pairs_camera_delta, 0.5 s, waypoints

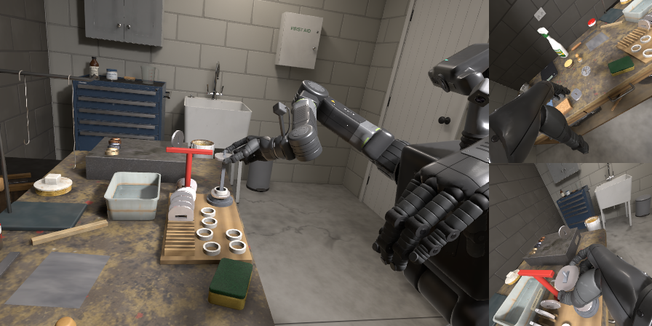R -49 -19 864, -92 40 1, -14 -34 93, 36, tips 15 12 124, 15 81 125, 7 45 63, -10 43 56, -22 42 50. L 210 94 349, -12 94 32, 98 6 19, 96, tips 15 12 123, 21 -106 124, 4 -106 125, -13 -107 122, -28 -104 102. Base. Camera 411, 12 -94 -32

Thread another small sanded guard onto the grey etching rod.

R: position x=-5 y=+40 z=+13 rotation rx=+0.0 ry=+0.0 rz=+0.1 grip=-15 thumb thumb_x=+1 thumb_y=+19 thumb_z=-3 index index_x=+2 index_y=-18 index_z=-2 middle middle_x=+0 middle_y=+0 middle_z=+0 ring ring_x=+0 ring_y=-1 ring_z=+0 little little_x=+0 little_y=+0 little_z=+0 | L: position x=+0 y=+0 z=+0 | base forward=+0 left=+0 turn_left=+0.0
